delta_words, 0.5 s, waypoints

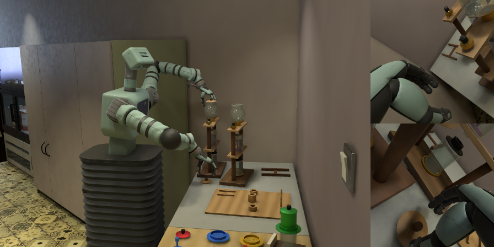R 91 649 1915, 0 100 0, 100 0 -7, 56, tips 13 4 105, 18 72 105, 4 73 105. L 126 353 2310, -1 100 0, -90 0 44, 38, tips 13 -14 105, 18 -64 105, 3 -64 105. Base. Camera 697, -1 20 98, 100 3 0

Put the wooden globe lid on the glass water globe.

R down 23 close 23t500509499i500488500m500488500 L right 0t500500500i500500500m500501500 B500500500
